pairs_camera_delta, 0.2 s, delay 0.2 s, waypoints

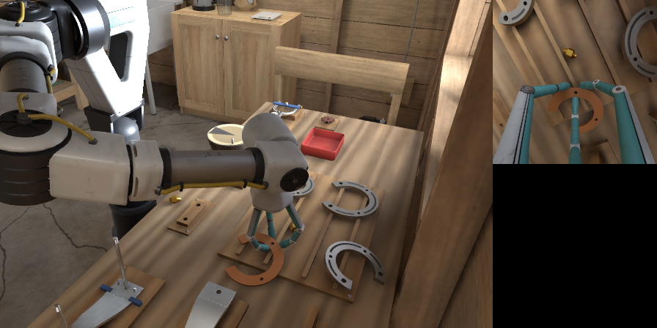R 60 170 861, 7 72 69, 14 68 -72, 25, tips 0 -18 199, 16 9 199, -17 10 199. Camera 630, 1 -84 -54

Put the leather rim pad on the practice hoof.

position x=+0 y=+0 z=-1 rotation rx=-0.1 ry=+0.6 rz=+0.1 grip=-19 thumb thumb_x=+0 thumb_y=+12 thumb_z=-5 index index_x=-16 index_y=-8 index_z=-5 middle middle_x=+17 middle_y=-11 middle_z=-7
